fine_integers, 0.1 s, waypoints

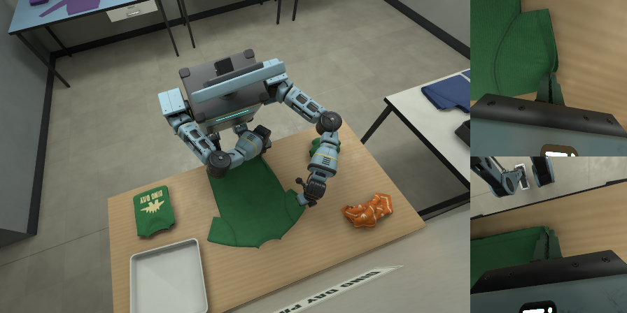R 242 116 14, -1 -4 -100, 0 100 -4, 4. L 599 215 14, 0 -4 -100, 0 100 -4, 3. Base. Camera 821 -157 1131, -48 10 -87, 33 94 -7
24158,11585,1405,3,-31341,601,410,59886,21469,1393,3,31396,-634,297,0,0,0

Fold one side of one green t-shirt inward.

24163,11307,1201,-29,-31308,664,572,59880,21341,1093,11,31461,-486,557,18,-39,-3
